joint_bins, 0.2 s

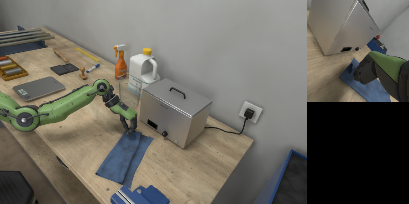R joints 42 44 65 -82 38, 562 -622 39, -4 -16 -99, 45 -88 13, 0, tips 15 42 124, 22 51 126, 4 49 125, -12 51 122. Torso joints 654. Camera 70 -1100 663, 66 49 -56, 65 -75 11

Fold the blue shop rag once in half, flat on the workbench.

120 127 130 136 136 0 128 128 128 128 128 128 128 128 128 128 128 128 128
